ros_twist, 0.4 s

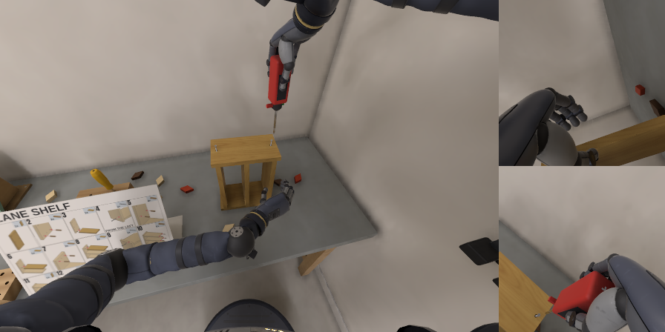R 589 -72 489, 1 0 -100, 95 32 0, 35, tips 17 23 124, 21 73 125, 3 73 125, -12 64 121, -28 68 109. L 480 -84 175, 97 -1 -24, -2 99 -11, 41, tips 15 -19 124, 21 -75 125, 4 -75 125, -12 -75 122, -28 -78 109. Base. Head 0 47. Camera 130 2 670, 68 0 -73, 0 -100 0

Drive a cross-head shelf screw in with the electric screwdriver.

right_twist: {linear: {x: -0.008, y: 0.015, z: -0.017}, angular: {x: 0.00, y: 0.00, z: 0.03}}
right_gripper: {position: 0.020}
right_thumb: {thumb_x: -0.002, thumb_y: 0.000, thumb_z: 0.000}
right_index: {index_x: 0.000, index_y: 0.000, index_z: 0.000}
right_middle: {middle_x: 0.000, middle_y: 0.000, middle_z: 0.000}
right_ring: {ring_x: 0.000, ring_y: 0.000, ring_z: 0.000}
right_little: {little_x: 0.000, little_y: 0.000, little_z: 0.000}
left_twist: {linear: {x: 0.029, y: -0.008, z: -0.070}, angular: {x: 0.26, y: -0.50, z: 0.30}}
left_gripper: {position: 0.042}
left_thumb: {thumb_x: 0.000, thumb_y: 0.000, thumb_z: 0.000}
left_index: {index_x: 0.000, index_y: 0.000, index_z: 0.000}
left_middle: {middle_x: 0.000, middle_y: 0.000, middle_z: 0.000}
left_ring: {ring_x: 0.000, ring_y: 0.000, ring_z: 0.000}
left_little: {little_x: 0.000, little_y: 0.000, little_z: 0.000}
cmd_vel: {linear: {x: 0.000, y: 0.000}, angular: {z: 0.000}}
head: {pan: 0.00, tilt: 0.00}
